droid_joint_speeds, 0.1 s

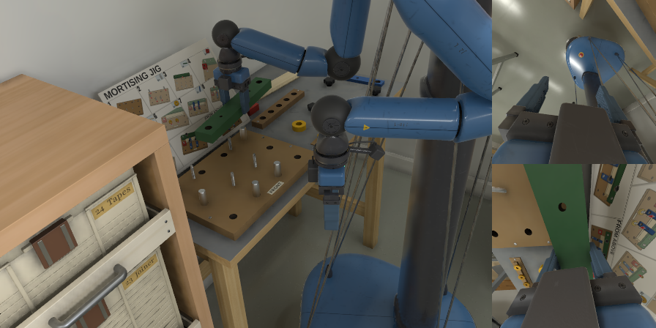R joints 2 -1 113 0 -113 -70, 419 -229 922, 0 -1 -100, 93 -37 0, 56. L joints 0 -51 145 0 -94 0, 139 216 925, 0 0 -100, 0 -100 0, 94. Torso joints 756. Base. Camera 137 976 1596, 18 -79 -58, -98 -15 -11

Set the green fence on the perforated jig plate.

[-0.70, 0.27, -0.37, 0.01, 0.10, 0.91, 0.53, 0.00, 0.00, 0.00, 0.00, 0.00, 0.00, 0.00, 0.000, 0.000, 0.000, 0.00]
